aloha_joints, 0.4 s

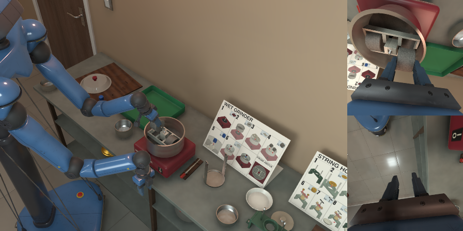R joints 6 24 88 0 -111 41, 568 -269 917, 0 0 -100, 73 68 0, 36. L joints -23 32 90 -22 -109 56, 624 74 1024, 31 25 -92, -68 73 -3, 45. Torso joints 712. Base. Camera 656 -1190 2278, 4 72 -69, 100 -5 0
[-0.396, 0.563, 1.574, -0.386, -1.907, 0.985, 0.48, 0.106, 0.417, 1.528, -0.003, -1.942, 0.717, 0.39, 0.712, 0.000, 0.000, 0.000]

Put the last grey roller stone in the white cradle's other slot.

[-0.395, 0.572, 1.539, -0.384, -1.916, 0.982, 0.37, 0.107, 0.416, 1.530, -0.002, -1.943, 0.717, 0.39, 0.713, 0.000, 0.000, 0.000]
